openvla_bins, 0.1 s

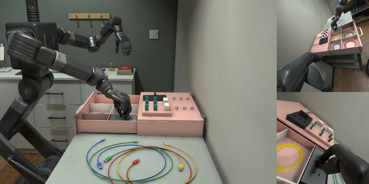R -70 105 1116, 10 95 30, 99 -5 -14, 1, tips 15 39 125, 24 54 126, 6 55 125, -10 43 56, -22 42 51. L -114 -260 1580, 0 95 31, -53 -26 81, 96, tips 15 12 123, 21 -106 124, 4 -106 125, -13 -107 122, -28 -104 102. Base. Camera 1324, 0 -95 -31

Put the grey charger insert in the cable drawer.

128 130 129 128 128 128 1 128 128 128 128 128 128 128 128 128 128 128 128 128 128 128 128 128 128 128 128 128 255 128 128 128 128 128 128 128 128 128 128 128 128 128 128 128 128 128 128
